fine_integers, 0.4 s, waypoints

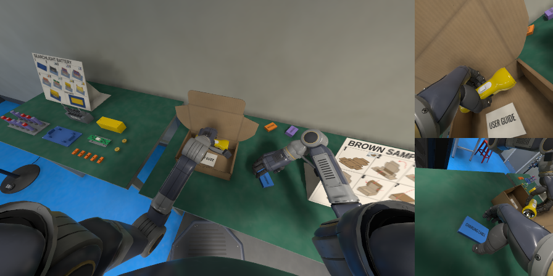R 361 -271 46, 0 0 -100, -20 98 0, 74, tips 15 2 125, 21 92 126, 4 92 125, -12 92 122, -28 94 108. L 500 -27 94, 26 -8 -96, -92 29 -27, 31, tips 15 -25 124, 21 -71 125, 4 -71 125, -13 -71 122, -27 -69 109. Base. Head 0 53. Camera 108 -2 645, 61 0 -80, 0 -100 0
36081,-27109,4555,3110,-31234,6,7435,1504,241,12452,2095,9178,12560,409,9174,12522,-1234,9189,12155,-2805,9355,10766,50046,-2651,9388,-17518,23883,-3312,3092,1523,-2507,12363,2092,-7071,12538,401,-7127,12473,-1295,-7053,12187,-2734,-6870,10934,0,0,0,-17,9183

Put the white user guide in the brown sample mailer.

34530,-27360,1983,3246,-31214,-10,6163,1516,1340,12452,2092,8570,12559,413,8599,12521,-1232,8513,12154,-2763,8690,10932,50004,-2703,3063,-17423,23951,-3348,1606,1523,-3706,12063,2092,-6271,12337,415,-6795,12381,-1295,-6852,12087,-2739,-6920,10932,3,2,0,-44,9175
